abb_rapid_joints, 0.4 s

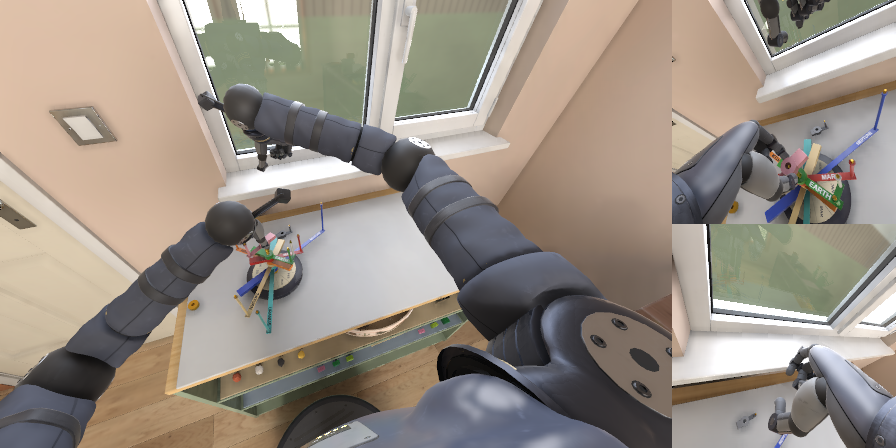R joints 88 18 -74 73 44 -97 95, 698 -111 295, 16 14 -98, 72 -70 2, 21, tips 17 22 107, 17 73 107, 7 44 74, -10 41 66, -21 39 60. L joints 56 13 -61 105 22 -99 79, 546 -25 177, 6 -20 -98, -98 -18 -3, 12, tips 15 -26 125, 15 -62 126, 7 -44 63, -10 -43 57, -22 -42 51. Torso joints 711. Base. Head -26 46. Camera 123 -35 624, 63 -30 -72, -43 -90 0
T_ROB_R: MoveAbsJ [87.9,17.9,-73.7,73.3,43.9,-96.8,94.6], vmax, fine, tool0;
T_ROB_R: g_MoveTo 21.4;
T_ROB_R: Set_thumb [17.1,21.7,106.8];
T_ROB_R: Set_index [16.9,72.6,107.5];
T_ROB_R: Set_middle [6.6,43.7,73.7];
T_ROB_R: Set_ring [-9.7,40.6,66.4];
T_ROB_R: Set_little [-21.5,39.1,59.6];
T_ROB_L: MoveAbsJ [56.0,12.9,-60.7,105.0,21.9,-98.6,79.3], vmax, fine, tool0;
T_ROB_L: g_MoveTo 12.0;
T_ROB_L: Set_thumb [14.8,-26.1,124.6];
T_ROB_L: Set_index [15.3,-61.7,125.9];
T_ROB_L: Set_middle [6.8,-44.4,63.4];
T_ROB_L: Set_ring [-9.9,-43.4,56.6];
T_ROB_L: Set_little [-21.7,-41.6,50.9];
Set_torso [711.4];
Set_base [0.0,0.0,0.0];
Set_head [-25.7,45.9];

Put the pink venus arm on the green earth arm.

T_ROB_R: g_MoveTo 21.8;
T_ROB_R: Set_index [16.8,72.7,107.5];
T_ROB_R: Set_middle [6.6,43.7,73.8];
T_ROB_R: Set_ring [-9.8,40.6,66.5];
T_ROB_R: Set_little [-21.0,39.4,59.4];
T_ROB_L: MoveAbsJ [54.9,13.2,-61.2,104.7,21.0,-97.4,79.4], vmax, fine, tool0;
T_ROB_L: g_MoveTo 0.6;
T_ROB_L: Set_thumb [15.8,-35.0,122.6];
T_ROB_L: Set_index [16.5,-52.6,123.4];
T_ROB_L: Set_middle [6.0,-45.3,62.7];
T_ROB_L: Set_ring [-10.0,-43.4,56.6];
T_ROB_L: Set_little [-21.2,-41.4,51.1];
Set_head [-25.9,45.9];
